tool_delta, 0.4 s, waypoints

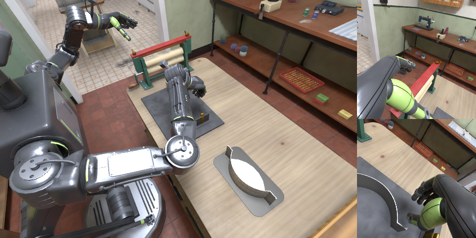R 12 569 633, -9 99 13, 78 -1 63, 25, tips 15 27 124, 21 67 125, 4 67 126, -13 68 122, -27 70 110. L -246 343 844, 74 67 1, -13 16 -98, 96, tips 15 12 123, 21 -106 124, 4 -106 125, -13 -107 122, -28 -104 102. Base. Camera 691, -7 76 65, 100 9 0

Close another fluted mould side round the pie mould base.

R612538527499525486501t500499500i500499500m500500500r500500500l500500500 L500500500500500500500 B500500500
